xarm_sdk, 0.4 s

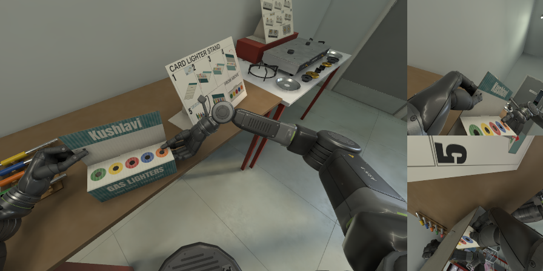R 461 31 82, -23 97 1, 9 3 -100, 0, tips 15 43 124, 20 54 125, 4 53 125, -13 51 121, -28 50 108. L 440 242 137, 27 -96 -7, -90 -22 -38, 0, tips 21 -44 124, 26 -57 128, 7 -50 123, -10 -43 56, -22 -42 51. Base. Camera 136 -18 491, 64 -16 -75, -21 -98 3
right.set_servo_cartesian([460.8, 30.6, 81.7, -89.4, -5.4, 13.2])
right.set_gripper_position(0)
right.move_thumb(14.8, 42.7, 124.1)
right.move_index(20.4, 53.6, 125.4)
right.move_middle(3.6, 52.9, 124.7)
right.move_ring(-12.8, 51.2, 121.3)
right.move_little(-28.5, 49.5, 108.4)
left.set_servo_cartesian([439.8, 242.1, 137.2, -100.3, -67.0, -155.0])
left.set_gripper_position(0)
left.move_thumb(21.1, -44.1, 124.1)
left.move_index(25.7, -57.1, 127.5)
left.move_middle(6.6, -49.6, 123.4)
left.move_ring(-10.4, -42.8, 55.8)
left.move_little(-21.7, -41.8, 50.6)
base.move(0.0, 0.0, 0.0)

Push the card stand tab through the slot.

right.set_servo_cartesian([461.1, 30.8, 81.6, -89.5, -5.2, 13.3])
right.move_thumb(14.3, 76.6, 105.2)
right.move_index(19.2, 31.1, 113.9)
right.move_middle(4.6, 46.1, 121.6)
right.move_ring(-11.8, 45.7, 118.1)
right.move_little(-27.9, 47.7, 108.1)
left.set_servo_cartesian([436.5, 240.9, 132.7, -100.8, -65.3, -154.6])
left.move_thumb(9.5, -79.3, 102.1)
left.move_index(17.2, -29.0, 114.6)
left.move_middle(5.2, -42.5, 119.4)
left.move_ring(-10.6, -43.1, 55.7)
left.move_little(-21.3, -41.8, 50.5)
base.move(0.0, -0.1, 0.0)
